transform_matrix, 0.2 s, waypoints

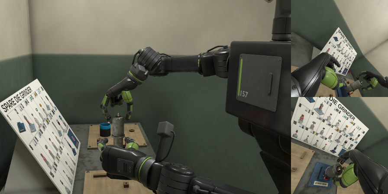R 436 -268 156, -1 -1 -100, 91 -41 -1, 51, tips 15 13 125, 24 79 125, 6 79 126, -10 41 61, -22 39 56. L 499 -25 162, -18 -98 0, -98 18 0, 25, tips 15 -19 124, 15 -74 125, 7 -43 74, -10 -40 66, -21 -39 59. Base. Camera 651 616 415, -33 -92 -20, -94 33 2
right matrix: 0.414 0.910 -0.009 0.436 0.910 -0.414 -0.005 -0.268 -0.008 -0.006 -1.000 0.156; gripper: 0.051; thumb: 0.015 0.013 0.125; index: 0.024 0.079 0.125; middle: 0.006 0.079 0.126; ring: -0.010 0.041 0.061; little: -0.022 0.039 0.056
left matrix: 0.002 -0.983 -0.184 0.499 0.002 0.184 -0.983 -0.025 1.000 0.002 0.003 0.162; gripper: 0.025; thumb: 0.015 -0.019 0.124; index: 0.015 -0.074 0.125; middle: 0.007 -0.043 0.074; ring: -0.010 -0.040 0.066; little: -0.021 -0.039 0.059
base: 0.000 0.000 0.000

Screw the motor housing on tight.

right matrix: 0.316 0.949 -0.010 0.437 0.949 -0.317 -0.006 -0.267 -0.008 -0.008 -1.000 0.156; thumb: 0.015 0.014 0.125; index: 0.024 0.080 0.125; middle: 0.006 0.080 0.126; ring: -0.010 0.041 0.063; little: -0.022 0.039 0.057
left matrix: 0.002 -0.983 -0.184 0.498 0.002 0.184 -0.983 -0.025 1.000 0.002 0.003 0.162; gripper: 0.024; index: 0.015 -0.075 0.126
